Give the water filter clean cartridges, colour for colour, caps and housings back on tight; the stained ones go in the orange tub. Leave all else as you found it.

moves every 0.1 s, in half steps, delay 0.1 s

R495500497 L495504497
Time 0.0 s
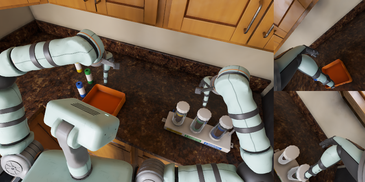C550 R566623346501600500514499599081t513490603i518589604m503590605e580625273 L473605357500600500486500401081t513510603i518411604m503410605e392583330

B499500495
B497501481
B494501464
B492502450
B490502441
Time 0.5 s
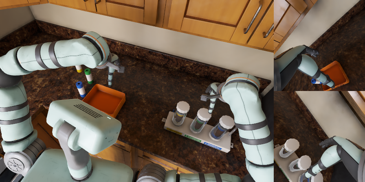C550 R571623335501600500522500598081t513490603i518589604m503590605e580626264 L480605354500600500479500402081t513510603i518411604m503410605e395583331

R495498495 B489502436
B489502438
B490503446
B492503459
B495503474
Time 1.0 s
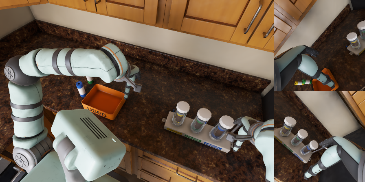C550 R582622301501600500543499591081t513490603i518589604m503590605e576626229 L497605339500600500458500409081t513510603i518411604m503410605e411583336

hold
hold
hold
hold
hold
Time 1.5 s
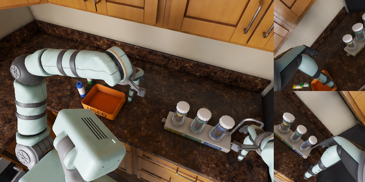C550 R584623296501600500545499589081t513490603i518589604m503590605e574627221 L500605337500600500455500411081t513510603i518411604m503410605e416583335

hold
hold
R495502497 L496504499
R496502499
Re498496486 L496504499e527492494
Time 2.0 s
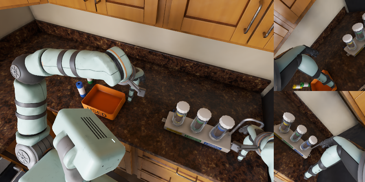C550 R584623296501600500545499589081t513490603i518589604m503590605e574627221 L500605337500600500455500411081t513510603i518411604m503410605e416583335

Re495488481 Le526484496
R493500497e492482477 Le524478496
Re492480475 Le524478496
R496502501e492474473 Le524476498
Re490472473 L496506503e524472498
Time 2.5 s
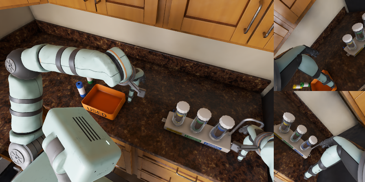C550 R584623296501600500545500589081t513490603i518589604m503590605e572621216 L500605336500600501455500411081t513510603i518411604m503410605e414577336

Re490468471 Le524470496
Re490468473 Le526470496
Re490468475 L494502499e526470498
Re490466475 Le528470498
Re490464477 Le528470496
